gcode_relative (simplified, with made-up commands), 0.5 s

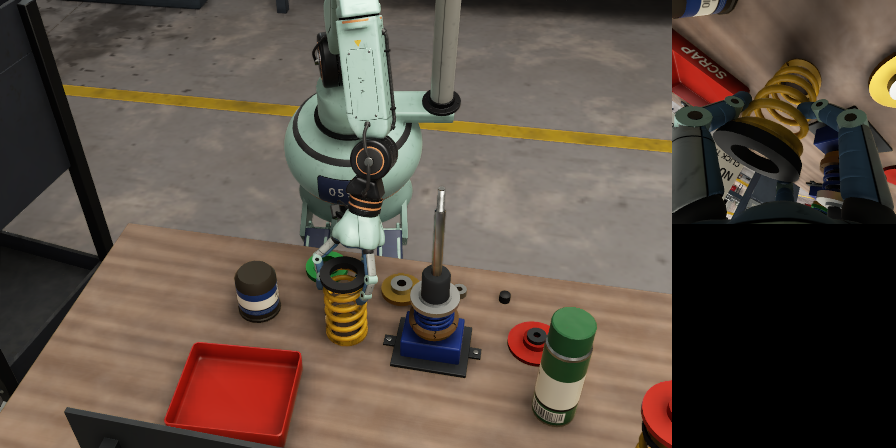R 439 30 105, 37 -18 -91, -1 98 -20, 61, tips 0 -49 147, 22 13 143, -36 23 146. Base. Camera 1410 129 1097, -75 -9 -65, -8 100 -4

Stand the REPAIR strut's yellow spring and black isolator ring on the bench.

G91 G1 X0.0 Y0.0 Z0.0 A0.0 B0.0 C0.0 S108.9
M100 (thumb) 0.0 -12.8 0.4
M100 (index) 33.9 19.5 2.3
M100 (middle) -15.9 7.3 0.4
